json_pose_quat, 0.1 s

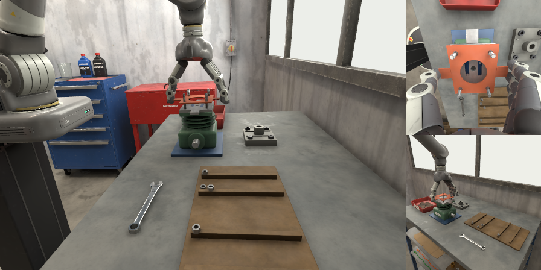R 561 38 168, 0 0 -100, 99 -14 0, 148, tips 0 -86 177, 30 83 180, 0 85 178, -30 96 176. Camera 608 -696 308, -4 94 -35, 100 3 -5
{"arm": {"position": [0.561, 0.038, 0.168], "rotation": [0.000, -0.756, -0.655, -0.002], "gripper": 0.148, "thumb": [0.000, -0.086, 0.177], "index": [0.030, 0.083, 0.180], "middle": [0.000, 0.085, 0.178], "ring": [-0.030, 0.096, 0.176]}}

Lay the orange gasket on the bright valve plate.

{"arm": {"position": [0.560, 0.038, 0.164], "gripper": 0.133, "thumb": [0.000, -0.078, 0.179], "index": [0.030, 0.078, 0.181], "middle": [0.000, 0.077, 0.181]}}
